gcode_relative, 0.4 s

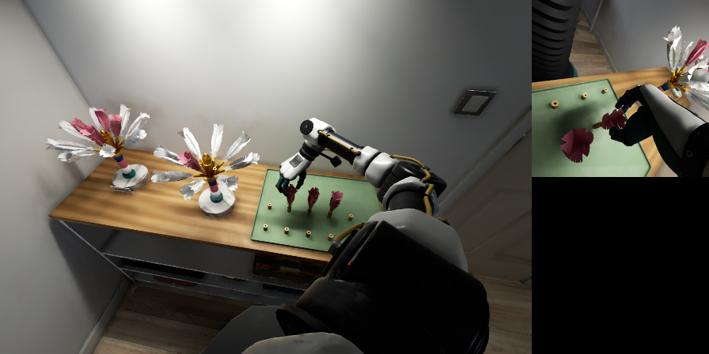R 348 -506 941, 0 0 -100, 32 95 0, 39, tips 15 20 124, 24 74 126, 6 74 125, -10 40 66, -21 39 59. Base. Head -46 46. Camera 47 -65 1552, 49 -50 -72, -72 -70 0

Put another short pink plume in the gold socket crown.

G91 G1 X-0.2 Y-0.6 Z-13.5 A-0.2 B0.4 C0.0 S39.9
